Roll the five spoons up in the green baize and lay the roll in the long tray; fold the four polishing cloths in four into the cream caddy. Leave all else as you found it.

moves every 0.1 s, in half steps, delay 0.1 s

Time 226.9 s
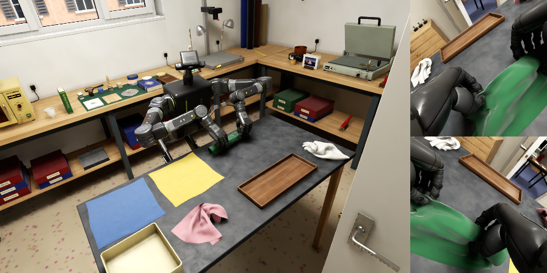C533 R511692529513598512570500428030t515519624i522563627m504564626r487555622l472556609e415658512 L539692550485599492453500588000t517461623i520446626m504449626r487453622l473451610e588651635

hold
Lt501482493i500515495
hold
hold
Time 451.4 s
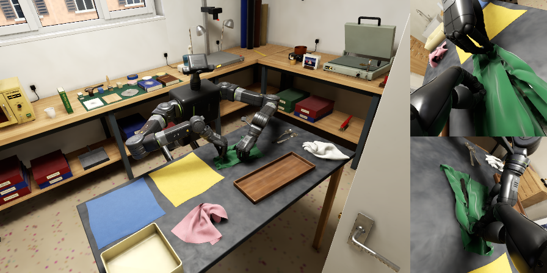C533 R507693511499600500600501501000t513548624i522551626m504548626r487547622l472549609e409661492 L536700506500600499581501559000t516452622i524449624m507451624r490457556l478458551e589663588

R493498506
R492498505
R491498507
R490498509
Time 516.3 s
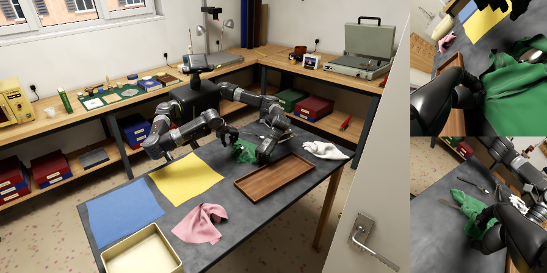C533 R519682518500600500581500558030t514524625i524570626m506569626r490540566l479539560e430661488 L559700498500600499581501559000t516450622i524450624m506451624r490457556l478458551e586663585

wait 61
R502500507500498500500t501503500i500497500m500498500
R501502515t501505499i500496499m500497499r500500499l500500499
R500506528500496500500t501513497i499492498m500494498r500500498l500501498
R499510536500496500500t500501500i500499500m500499500r499500500l500501500
R499512547500494500500r500500501l500500501
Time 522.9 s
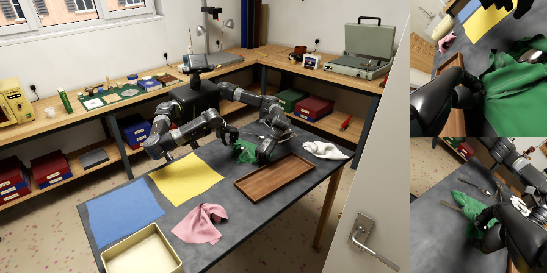C533 R519683520500600500580500560021t515530624i524565625m506566625r490540566l479539559e431661488 L559700498500600499581501559000t516450622i524450624m506451624r490457556l478458551e586663585

R499514555500494500500
R500516558500494500500i500501500
R500516558500494500500
R501516554500494500500t500499500e517500500
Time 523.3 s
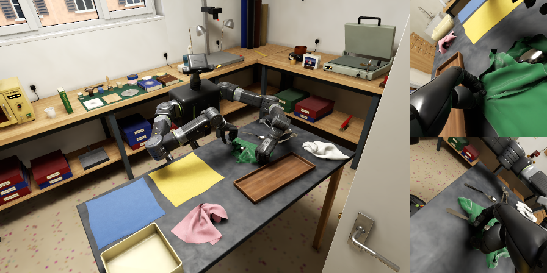C533 R519686530500600500578500563023t515528624i524566626m506567625r490540566l479539560e433662489 L559700498500600499581501559000t516450622i524450624m506451624r490457556l478458551e586663585

R501518549500494500500
R503518542
R504520536
R506520530
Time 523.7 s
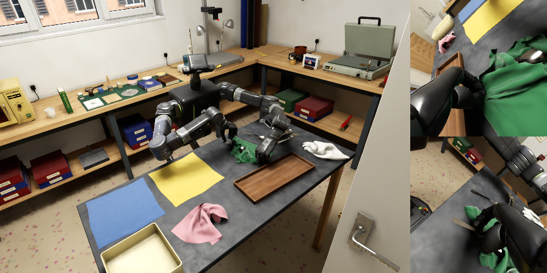C533 R519689540500600500575500566024t515527624i524566625m506567625r490540566l479539560e437663489 L559700498500600499581501559000t516450622i524450624m506451624r490457556l478458551e586663585

R505522526
R504520518
R503518514
R503516510
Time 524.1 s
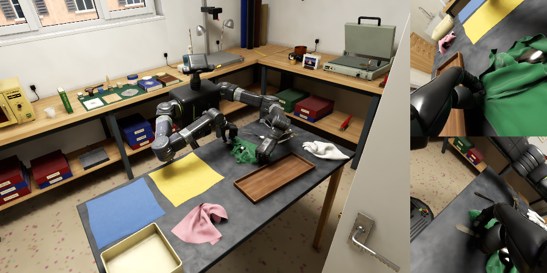C533 R520694545500600500575500566024t515527624i524566625m506567625r490540566l479539560e439665489 L559700498500600499581501559000t516450622i524450624m506451624r490457556l478458551e586663585

R500516506
R499514502
R499512502
R500512500
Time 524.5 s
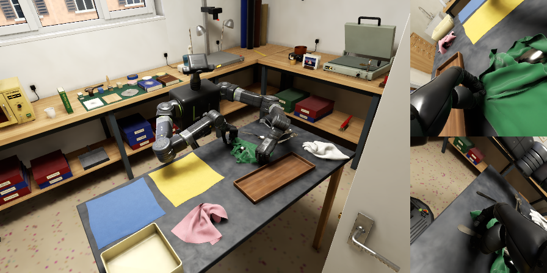C533 R521697546500600500576500566024t515527624i524566625m506567625r490540566l479539560e439667489 L559700498500600499581501559000t516450622i524450624m506451624r490457556l478458551e586663585

R500510500
R500506500
R499504502
hold
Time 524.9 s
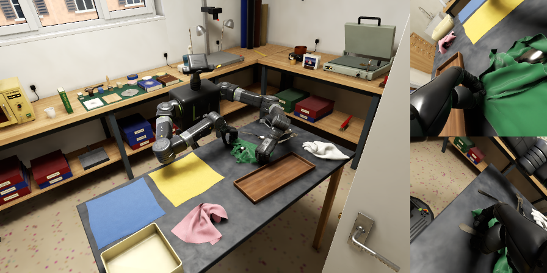C533 R521699546500600500575500566024t515527624i524566625m506567625r490540566l479539560e439668489 L559700498500600499581501559000t516450622i524450624m506451624r490457556l478458551e586663585

hold
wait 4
Rt500505500i500495500m500495500
hold
Rt500505500i500495500m500495500
